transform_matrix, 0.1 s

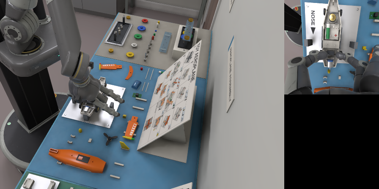R 441 22 65, -12 23 -97, 88 47 0, 23, tips 0 -24 157, 30 124 157, 0 22 161, -30 122 159. Base. Camera 1006 -385 887, -40 53 -75, 75 66 7
matrix: -0.452 0.883 -0.122 0.441 0.853 0.469 0.231 0.022 0.262 0.000 -0.965 0.065; gripper: 0.023; thumb: 0.000 -0.024 0.157; index: 0.030 0.124 0.157; middle: 0.000 0.022 0.161; ring: -0.030 0.122 0.159
base: 0.000 0.000 0.000

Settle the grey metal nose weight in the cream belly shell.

matrix: -0.452 0.884 -0.122 0.441 0.853 0.468 0.232 0.022 0.262 0.001 -0.965 0.065; gripper: 0.018; thumb: 0.000 -0.021 0.158; index: 0.030 0.124 0.158; middle: 0.000 0.017 0.161; ring: -0.030 0.126 0.156
